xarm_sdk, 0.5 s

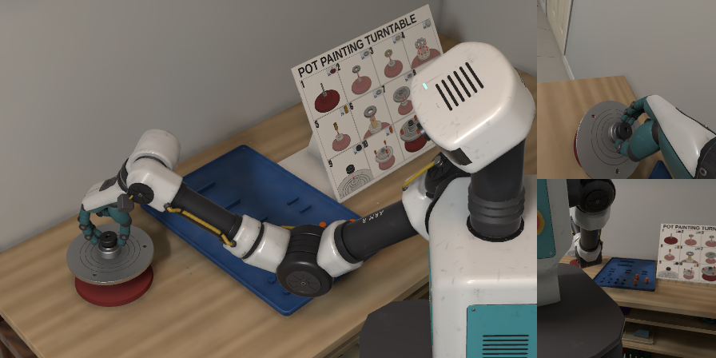R 642 -323 848, 0 -1 -100, 99 -15 0, 34, tips 15 23 124, 24 71 125, 6 71 125, -10 41 63, -22 40 57. Base. Camera 227 850 1930, 8 -78 -62, -99 -10 0
arm.set_servo_cartesian([642.3, -322.9, 848.0, -179.9, 0.7, 81.6])
arm.set_gripper_position(297)
arm.move_thumb(15.0, 22.6, 124.3)
arm.move_index(23.7, 71.2, 125.4)
arm.move_middle(6.2, 71.2, 125.0)
arm.move_ring(-9.9, 41.0, 62.9)
arm.move_little(-21.8, 39.7, 56.5)
base.move(0.0, 0.0, 0.0)

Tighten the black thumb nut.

arm.set_servo_cartesian([642.4, -322.9, 848.0, -180.0, -0.1, 141.2])
arm.set_gripper_position(296)
arm.move_thumb(14.8, 22.8, 124.3)
arm.move_index(23.7, 71.3, 125.3)
arm.move_ring(-9.9, 41.0, 64.9)
arm.move_little(-21.8, 39.7, 58.5)
